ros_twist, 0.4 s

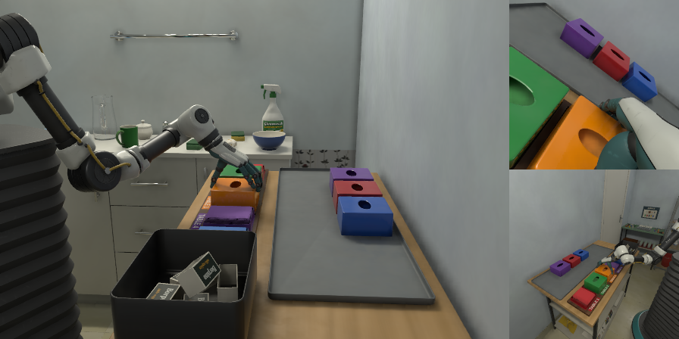R 496 -398 63, 4 2 -100, 50 -87 0, 96, tips 17 -19 120, 21 115 120, 4 113 122, -13 113 118, -28 102 103. Base. Camera -542 -1187 486, 79 55 -28, 57 -82 -1

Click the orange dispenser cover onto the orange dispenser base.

twist: {linear: {x: 0.004, y: -0.003, z: 0.028}, angular: {x: 0.00, y: 0.00, z: 0.00}}
gripper: {position: 0.096}
thumb: {thumb_x: 0.000, thumb_y: 0.000, thumb_z: 0.000}
index: {index_x: 0.000, index_y: 0.000, index_z: 0.000}
middle: {middle_x: 0.000, middle_y: 0.000, middle_z: 0.000}
ring: {ring_x: 0.000, ring_y: 0.000, ring_z: 0.000}
little: {little_x: 0.000, little_y: 0.000, little_z: 0.000}
cmd_vel: {linear: {x: 0.000, y: 0.000}, angular: {z: 0.000}}
